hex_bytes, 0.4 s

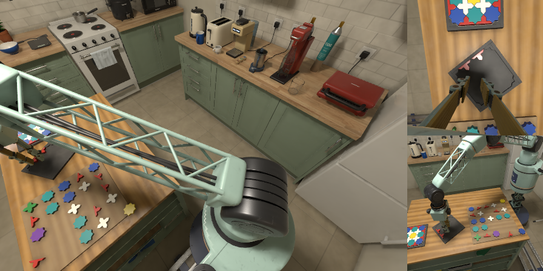R -881 751 391, 0 100 1, 86 0 51, 36. Base. Camera 821, 0 81 58, 100 0 0

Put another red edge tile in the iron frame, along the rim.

62D9857D280C808226CBA800800800
